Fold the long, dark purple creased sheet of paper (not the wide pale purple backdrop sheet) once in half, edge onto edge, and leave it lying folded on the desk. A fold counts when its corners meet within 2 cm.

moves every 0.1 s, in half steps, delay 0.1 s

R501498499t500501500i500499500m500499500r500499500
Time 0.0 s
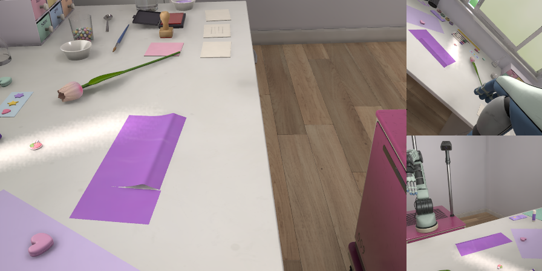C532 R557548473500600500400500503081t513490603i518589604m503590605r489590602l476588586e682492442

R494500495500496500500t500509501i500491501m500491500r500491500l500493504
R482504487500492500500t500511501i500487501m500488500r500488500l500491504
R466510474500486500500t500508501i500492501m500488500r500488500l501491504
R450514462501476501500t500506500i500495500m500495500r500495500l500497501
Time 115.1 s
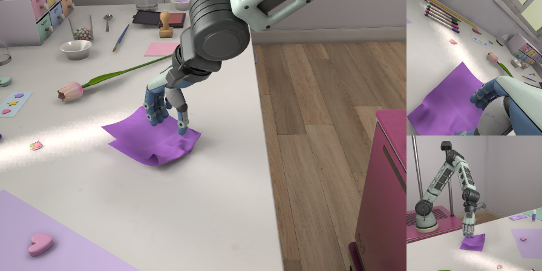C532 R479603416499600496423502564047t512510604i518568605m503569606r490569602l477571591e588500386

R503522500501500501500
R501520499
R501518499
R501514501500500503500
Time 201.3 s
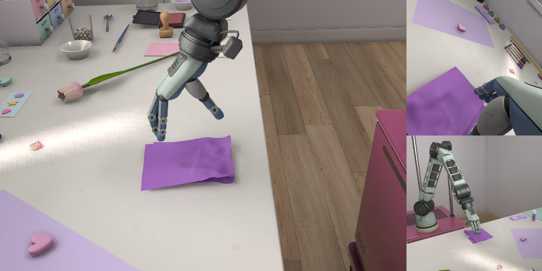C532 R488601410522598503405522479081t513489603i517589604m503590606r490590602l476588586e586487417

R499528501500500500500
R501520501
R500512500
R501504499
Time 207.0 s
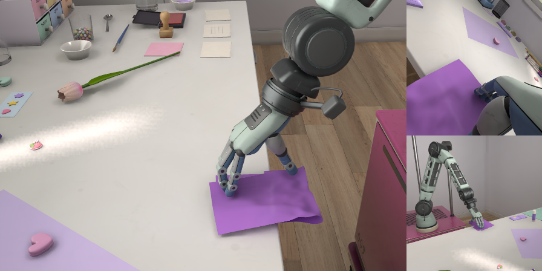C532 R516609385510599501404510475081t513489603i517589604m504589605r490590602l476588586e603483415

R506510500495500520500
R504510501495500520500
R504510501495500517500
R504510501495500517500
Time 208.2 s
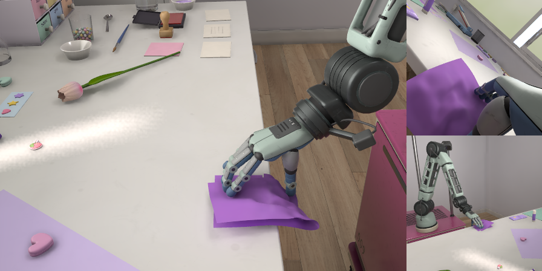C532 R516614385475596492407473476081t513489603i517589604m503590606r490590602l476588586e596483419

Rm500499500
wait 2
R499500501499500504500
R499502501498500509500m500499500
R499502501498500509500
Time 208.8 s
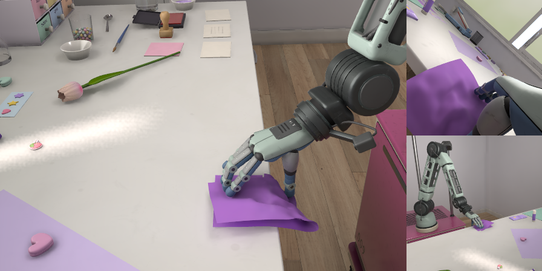C532 R516614386472595491408470476081t513489603i517589604m503589605r490590602l476588586e595484418

R497502500496500507500
R499502499497500506500
R500502500499500504500m499501500
R500500500500500503500
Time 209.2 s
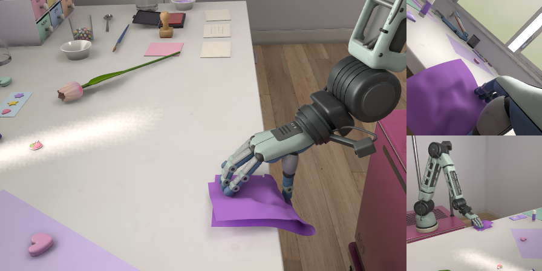C532 R515615386467594489409466477081t513489603i517589604m503589605r490590602l476588586e593485416

hold
Rm500501500
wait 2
R501496499501500496500
R501492499504500487500
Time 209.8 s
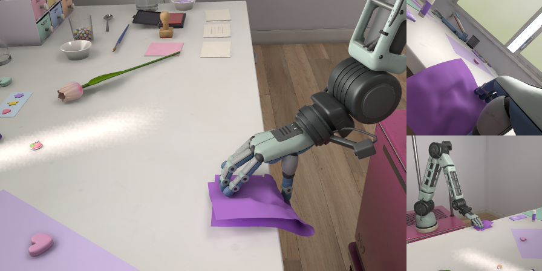C532 R515615386468594490409467477081t513489603i517589604m503590605r490590602l476588586e593485416

R501488499505500480500m501500500
R501486501506500476500
R499484501507502471500
R500484500509500470500
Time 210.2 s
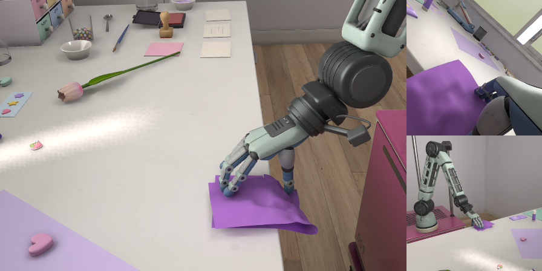C532 R515613386486599494404485476081t513489603i517589604m504591605r490590602l476588586e598482421

R499486499507500471500
R499486499506500473500
R499488499506500476500m499498500
R499490499506500479500
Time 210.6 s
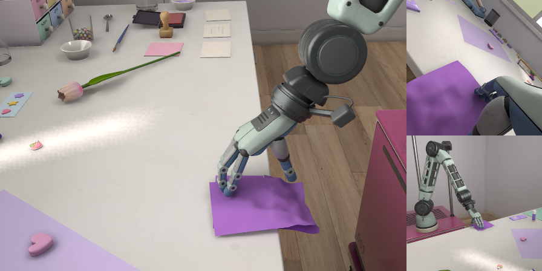C532 R516610385507600499403506476081t513489603i517589604m504591605r490590602l476588586e602483416

R499490499506500481500m499498501
R497492500505500486500
hold
hold
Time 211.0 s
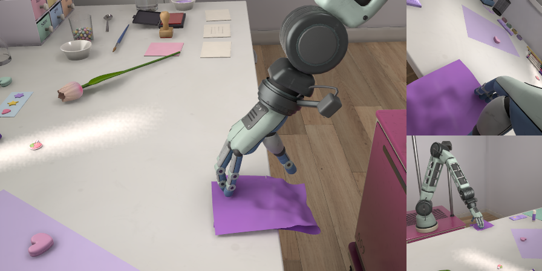C532 R515608385517599502404517476081t513489603i517589604m503589605r490590602l476588586e604484410

Rm500501500
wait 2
R496500502
R490500502m500501500
R483500504
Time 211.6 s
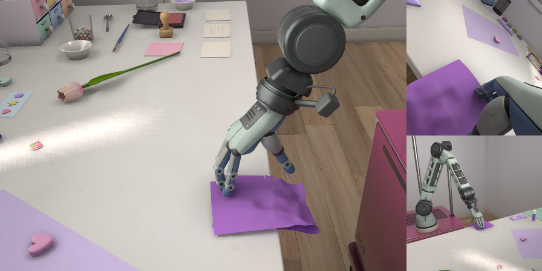C532 R514608386517599502404517476081t513489603i517589604m503589605r490590602l476588586e603484410

R476500505
R465500508
R459500512
R457500514
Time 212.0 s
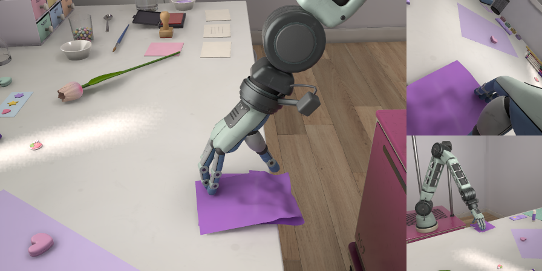C532 R507608387517599502404517476081t513489603i517589604m503589605r490590602l476588586e598486409

R458500516
R460500520
R463500523
R463500526m500502499e470510500
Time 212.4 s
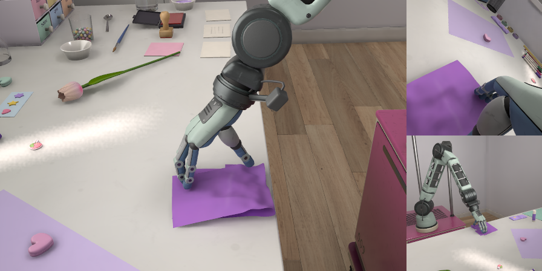C532 R498608392517599502404517476081t513489603i517589604m504589605r490590602l476588586e591487410

R464500527
R470500527
R474498528
R478498524m499500501
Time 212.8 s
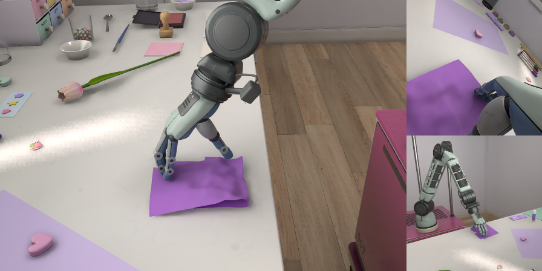C532 R491609398517599502404517476081t513489603i517589604m504591604r490590602l476588586e585489411

R482498519
R489498515
R495500509m500499500
Rm500499500
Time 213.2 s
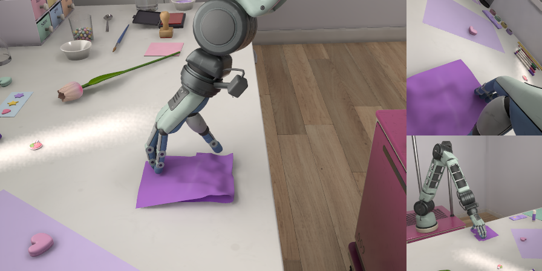C532 R487609401517599502404517476081t513489603i517589604m503590605r490590602l476588586e583489413

R501500501
hold
Rm499499501
hold
R503498506
R502500513
R502500521
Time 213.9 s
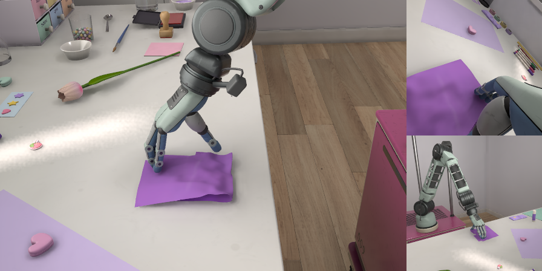C532 R487608402517599502404517476081t513489603i517589604m503590605r490590602l476588586e583489414

R502500527
R503500530
R502500527
R502500521
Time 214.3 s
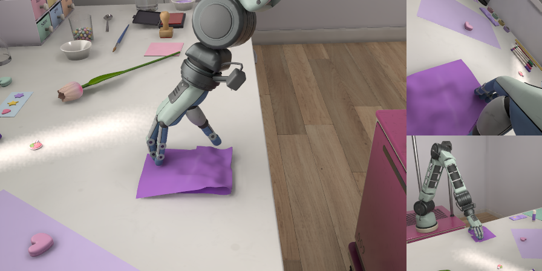C532 R488609407517599502404517476081t513489603i517589604m503590605r490590602l476588586e582488418

R502500513
hold
R503498503
R503492503
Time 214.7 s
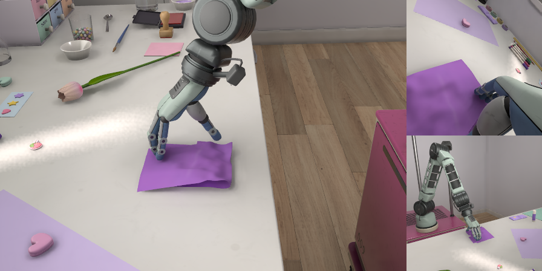C532 R488609410516599502404517476081t513489603i517589604m503590605r490590602l476588586e582488419

R503484500
R504470498
R507456498500502500500
R514444497500508500500
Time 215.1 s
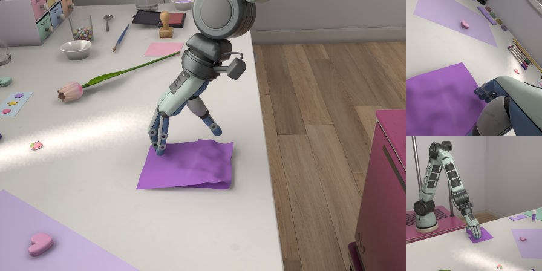C532 R488604410517599502404517476081t513489603i517589604m503589606r490590602l476588586e586486419

R522438493500516500500m501500499e559486486
R537444493500518500500
R551456492500518500500
R561468496501518499500
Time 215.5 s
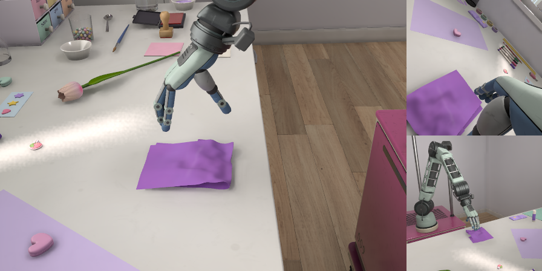C532 R494592408517599500402517487081t513489603i517589604m504589605r490590602l476588586e600482418

R566480496501516499500
R568492497500516500500
R566498496500514500500e551486536
R561500496500510500500e543488537
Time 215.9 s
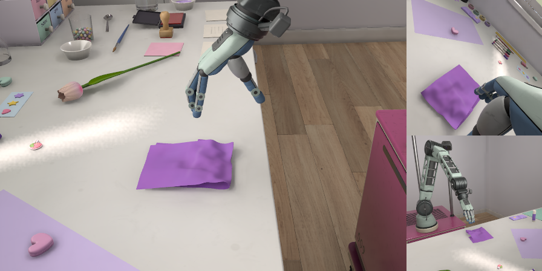C532 R508589407517598498401517500081t513489603i517589604m504589605r490590602l476588586e613479423

R550502499500508500500e535494521
R537504499500506500500e526498507
R524502498501504499500e517498502
R511500500
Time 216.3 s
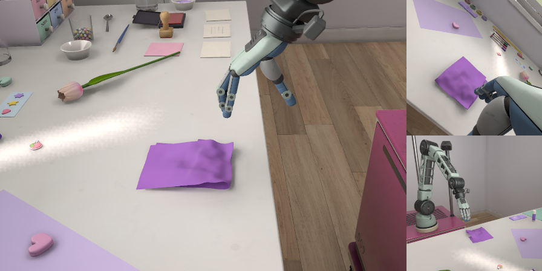C532 R518590407517598497402517505081t513489603i517589604m504589605r490590602l476588586e619478426

hold
R503498500
hold
hold
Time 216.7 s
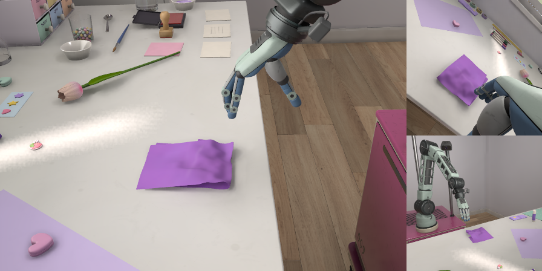C532 R519590407518598497402518506081t513489603i517589604m504589605r490590602l476588586e620478426

R508488500
R514476499
R523464499e548502490
R527454500e564506472
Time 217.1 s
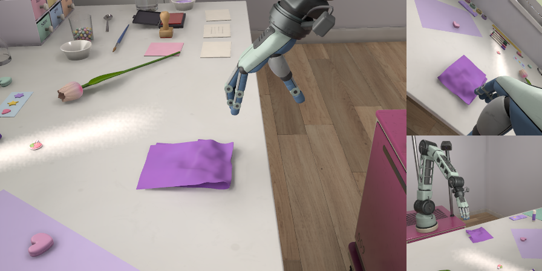C532 R520587407518598497402518505081t513489603i517589604m504589605r490590602l476588586e625478426

R530448497e568508476
R531448499
R527454500
R518466501
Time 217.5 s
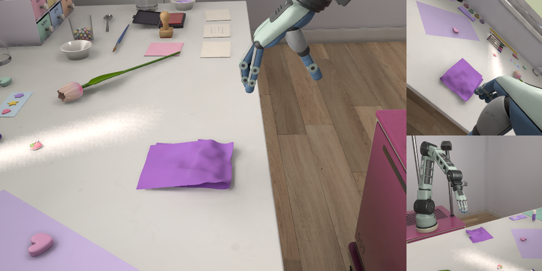C532 R527576406517598497402517505081t513489603i517589604m504589605r490590602l476588586e639480421

R511480500
R506492500
hold
hold
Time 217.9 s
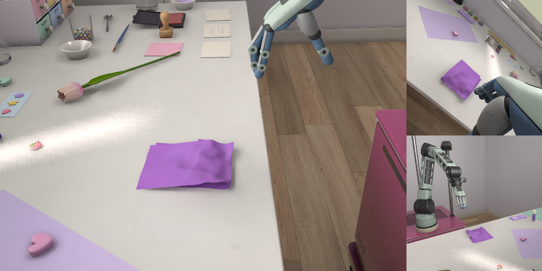C532 R529572406517598497402518505081t513489603i517589604m504589605r490590602l476588586e642481420

hold
hold
R501500501
hold
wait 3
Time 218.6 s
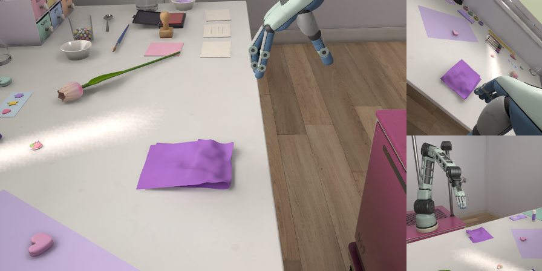C532 R529573406517598497402518505081t513489603i517589604m504589605r490590602l476588586e642481420

hold
hold
hold
hold
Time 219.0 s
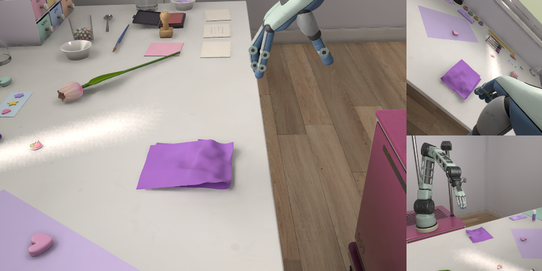C532 R529573406517598497402518505081t513489603i517589604m504589605r490590602l476588586e642481420

done
